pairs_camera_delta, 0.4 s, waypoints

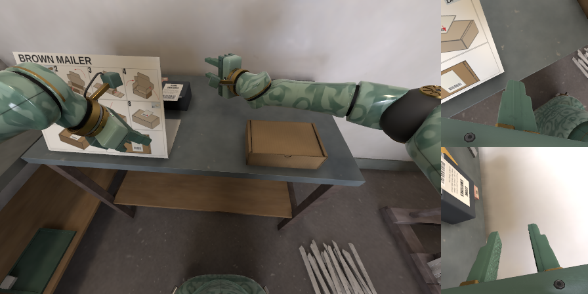R -35 -256 537, -63 -54 56, 1 -72 -69, 35. L -193 -17 424, 35 26 90, 72 54 -43, 0. Base. Head 0 52. Camera 465, 0 -62 -78

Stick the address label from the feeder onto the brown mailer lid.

R: position x=+1 y=+0 z=-1 rotation rx=+0.0 ry=-0.1 rz=+0.0 | L: position x=+1 y=+0 z=+0 rotation rx=+0.0 ry=-0.1 rz=+0.1 grip=+1 | base forward=+4 left=+35 turn_left=+0.8 | head pan=-0.1 tilt=+0.0
